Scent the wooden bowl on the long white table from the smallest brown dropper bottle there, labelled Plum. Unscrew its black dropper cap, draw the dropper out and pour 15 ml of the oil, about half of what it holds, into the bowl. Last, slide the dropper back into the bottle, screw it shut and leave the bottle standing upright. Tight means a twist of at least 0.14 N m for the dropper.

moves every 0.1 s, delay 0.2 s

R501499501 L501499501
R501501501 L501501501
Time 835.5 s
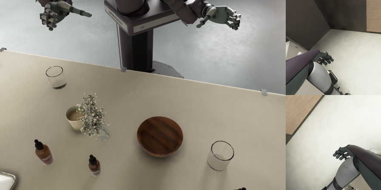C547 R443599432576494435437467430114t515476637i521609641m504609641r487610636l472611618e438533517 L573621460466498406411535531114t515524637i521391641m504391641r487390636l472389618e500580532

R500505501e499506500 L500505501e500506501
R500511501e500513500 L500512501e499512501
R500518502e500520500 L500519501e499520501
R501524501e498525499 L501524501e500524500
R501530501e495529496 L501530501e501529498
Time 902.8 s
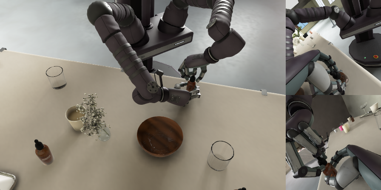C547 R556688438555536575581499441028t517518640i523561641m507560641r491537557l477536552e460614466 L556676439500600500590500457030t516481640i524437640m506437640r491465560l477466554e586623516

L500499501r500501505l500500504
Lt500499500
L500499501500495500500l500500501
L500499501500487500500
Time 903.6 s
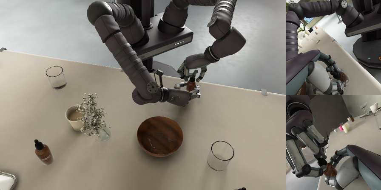C547 R555688438555536575581499441028t517517640i525560641m507560641r491537557l477536552e460614466 L556676439500600500597500477032t515482640i524434641m506435641r491468570l478468562e590620519

L500499502499432501500
L501500502499432500500
L502500502498437501500
Rt503543485 L501499501498445500500
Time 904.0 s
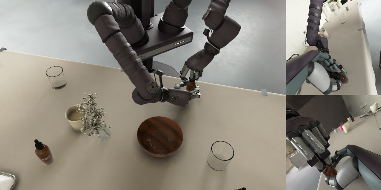C547 R555688438555536575581499441028t517517640i525560641m507560641r491537557l477536552e459614465 L555676439501600501586499551032t515482640i524434641m506435641r491468570l478468562e597602535

L501498501498452500500
L501497501499455500500e438473516
L501497501499456500500e437480513
L501497501499456500500e435486510
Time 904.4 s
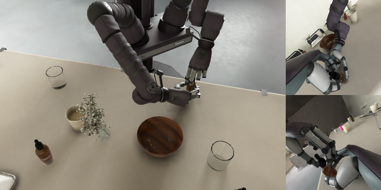C547 R555688438555536575581499441028t517517640i525560641m507560641r491537557l477536552e460614465 L556677439500600501544499590032t515482640i524434641m506435641r491468570l478468562e581586545

L500499501499454499500
L500499501499450499500
L500497500499445498500e417511498
L500496500499440498500
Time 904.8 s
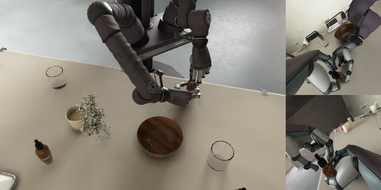C547 R555688438555536575581499441028t518517640i525560641m507560641r491537557l477536552e460614465 L556677440498600501485498599032t515482640i524434641m506435641r491468570l478468562e560580549

L500496500499436498500
L500497500500433498500
L499498501500434498500
L499499502501443499500
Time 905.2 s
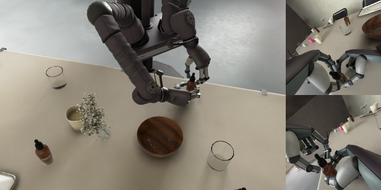C547 R555688438555536575581499441028t518517640i525561641m507560641r491537557l477536552e460614465 L556676439499600500425499566032t515482640i524434641m506435641r491468570l478468562e534585546

L498500502501455499500
L499500502501473499500
hold
hold
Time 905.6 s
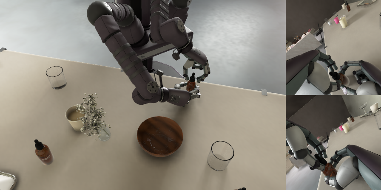C547 R555688438555536575581499441028t518517640i525560641m507560641r491537557l477536552e460614465 L556676439499600499401500512032t515482640i524434641m506435641r491468570l478468562e525598535

Lt500495500i500506500m500505500
L500499501500500500500
Lt500495500i500506500m500506500
Lt500495500i500505500m500505500
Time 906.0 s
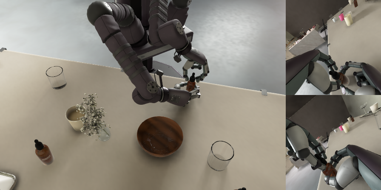C547 R555688438555536575581499441028t518517640i525561641m507560641r491537557l477536552e460614465 L556676439500600500400500501026t515479640i524438641m506438641r491468570l478468562e524601533

Lt500499500i500501500m500501500
Lt500490497i499505498m500505497r500499498l500500499
Lt501482494i498508496m500508495r500500496l500500497
Lt501484495r500500496
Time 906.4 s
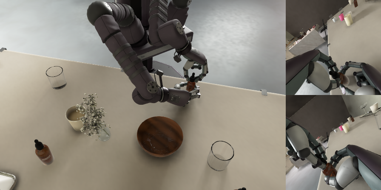C547 R555688438555536575581499441028t518517640i525560641m507560641r491537557l477536552e460614465 L556676439500600500400500501019t515476640i524443641m506441641r491468570l478468562e524601533

Lt500488497i499506498m500508497r500499496l500499497
Lt500489498r500499496l500499497
Ll500499497
Lr500499497l500499497
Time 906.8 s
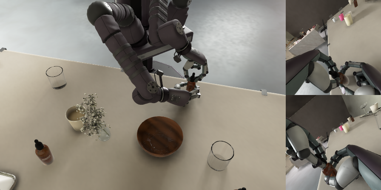C547 R555688438555536575581499441028t518517640i525561641m507560641r491537557l477536552e460614465 L556676439500600500400500501016t516473639i523444640m507441640r491467565l478468559e524601533

Rt504543485 Lt500489498i499504499m499506498r500499497l500499497
Lt500491498r500499497l500499497
L501499502500502500500t500492498i499503499m500505498r500499498
L501499502500508500500t500493498m500505498r500498498l499499498
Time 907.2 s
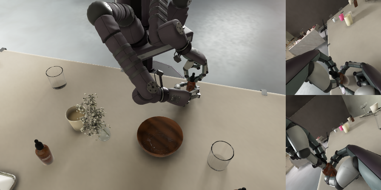C547 R555688438555536575581499441028t518517640i525561641m507560641r491537557l477536552e460614465 L556676439500600500400500501016t515474640i523444640m506442641r491466560l478466554e524601533

L501499503500519500500t500494498i500503499
L501499502500536500500t500494499m500504498r500499500l500499500
L501499502500551500500t499493498m500505498
L501499502500561500500t499490498i499504499m500505498
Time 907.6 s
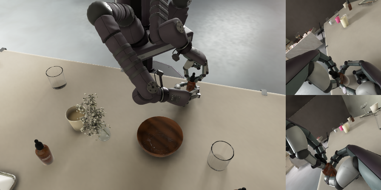C547 R555688438555536575581499441028t518517640i525561641m507560641r491537557l477536552e460614465 L556676439500600500401500514017t516474639i524444640m506442641r491464557l477465552e524599535

L500499502499566501500t499488497i499505498
L500500502499567501500m500506497
L500500502499565501500t499484495i499507497m500508496
L500500502499558501500t501472491i497512495m499514494r500501501l500501501
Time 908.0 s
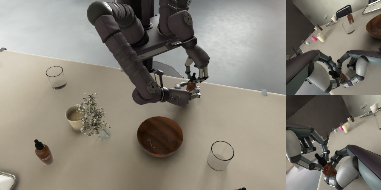C547 R556688438555536575581499441028t519517640i525561641m507560641r491537557l477536552e460614465 L556676439500600501434499575016t516474639i524444640m506442640r491464558l477464552e532587545

L500499501499552501500t502464486i497516493m499518491
L501499501499547501500i497516493r500500499l499500500e578504496
L501498501499545500500t502465486i497517493m499519491l500499499e572511493
L501498501499544501500t501465486i496516493e564518489
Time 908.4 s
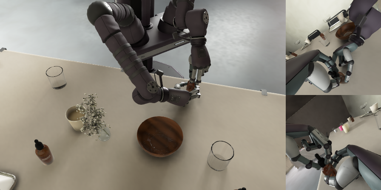C547 R555688438555536575581499441028t519517640i525561641m507560641r491537557l477536552e460614465 L556677440500600501495499600014t517472639i524445640m506442640r491464559l477465553e557580549

L501499501500545501500t500472490i497512495m499516493
L500499501500549501500t500473490
L500498501500554502500t500475492i498511496m501514494
L501498501500559502500m501513494e548552466
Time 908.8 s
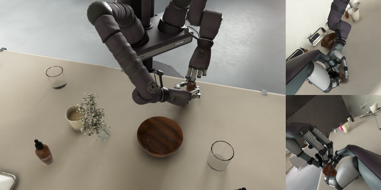C547 R555688438556536575581499441028t519517640i525561641m507560641r491537557l477536552e460614465 L556677440501600501546499589014t516472639i524445640m505443640r491464557l477464552e579584546

L501498501500563502500t500476492
L501498501500561502500t499477492i497509496m500512494
L501498501501557502500
L501499502501549501500t497475491i498511495m500512494
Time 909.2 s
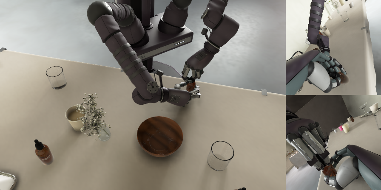C547 R555688438556536575581499441028t519517640i525560641m507560641r491537557l477536552e459614466 L556677440502600500592499539014t517473639i524445640m506443640r491464557l477464552e596600537

L500499502501543501500t496472490i498514494m500514493
Rt501544485i496481493m498479490 L501499502501535501500t494470489
L501499502501527500500
L501499503501517500500t492470489
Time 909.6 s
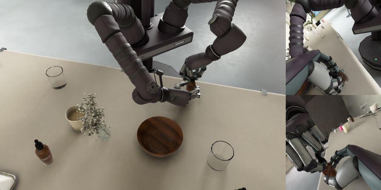C547 R556688438556536575581499441028t520516640i525560640m507559641r491537557l477536552e459614466 L556677440500600499599500483014t522473639i524445640m506444640r491464557l477464552e594615524

L500499503
R499501500500499501500 Lt491471489m500512494
L500499502500502499500t490473491i497512495m500511495
Rt500544484m500480490
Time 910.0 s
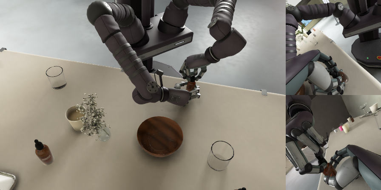C547 R556688438556536575580498441028t520516640i524560640m505559641r491537557l477536552e459614466 L556677440499600500594501465014t522473639i524445640m506445640r491464557l477464552e589621518

Lt489473490
Lt491478493i498510496m500509496
Lt495491498i499505499m500504499
Lt500501500i500499500m500499500
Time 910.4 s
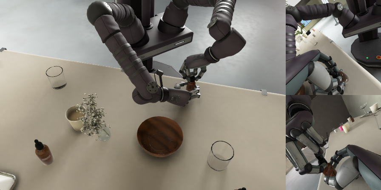C547 R556688438556536575581498441028t519516640i524560640m506559641r491537557l477536552e459614466 L556677440500600500593500464014t522473639i524444640m506444640r491464557l477464552e589621518

Lt500503500i500498500m500497500
Lt499505500i500496500m500495500
Lt496514500i500487500m501485500r500502505l500502504
Lt495513500i500487500m501486500r500503507l500502505
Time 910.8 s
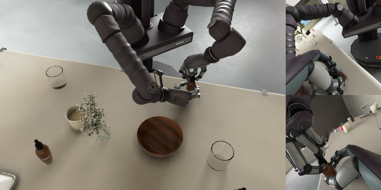C547 R556688438555536575581498441028t519517640i524560641m506559641r491537557l477536552e459614466 L556676440500600500593500464017t523475640i524442641m505443640r491464557l477464552e588621518

Rt499544484 Lt495508500r500503508l500502505
Lm500498500r500501507l500502505
Lt498500500r500501505l500502505
hold
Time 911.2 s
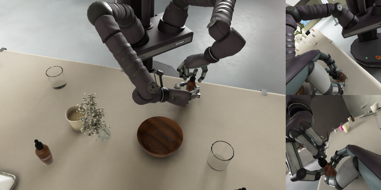C547 R555688438555536575581499441028t519517640i524560641m506559641r491537557l477536552e460615465 L556677440500600500593500463045t517488640i524429641m506428640r491467565l477466557e588621518

hold
Lr500500501l500500501
hold
hold
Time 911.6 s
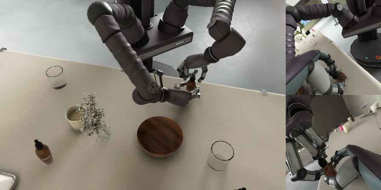C547 R555688438555536576581499442028t518517640i524560641m506559641r491537557l477536552e460615465 L556677440500600500593500463045t516489640i524428641m506428640r491468569l477468562e588621518

R500500501
R500499501t499538488i497484494m499482492
Rt499516497i499493498m500492497
Rt500499500i500501500m500501500
